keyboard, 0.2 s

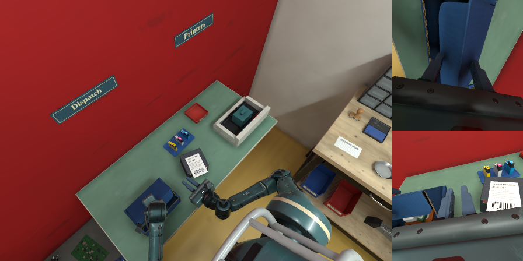R -38 977 332, -71 29 64, 67 0 74, 14. L -182 1000 226, -24 92 30, -59 -38 71, 53. Base. Camera 1141, 0 85 52, 100 0 0

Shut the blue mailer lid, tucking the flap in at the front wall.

R> d11 r25 w40 k3 q1 l3 L> d3 f12 s1 l1 x1
